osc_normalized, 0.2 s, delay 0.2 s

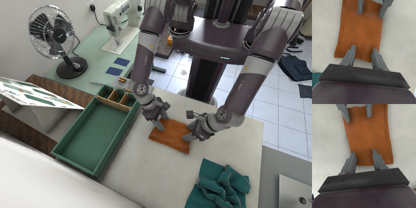R 528 -100 23, 7 47 -88, 100 -1 7, 48. L 531 20 24, 6 -46 -89, -100 1 -8, 48. Base. Camera 814 15 657, -49 -25 -84, -39 92 -4

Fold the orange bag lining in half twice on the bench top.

[0.029, -0.001, 0.002, 0.003, 0.013, 0.000, -0.39, 0.026, 0.000, 0.002, -0.002, 0.014, -0.001, -0.40, 0.000, 0.000, 0.000]
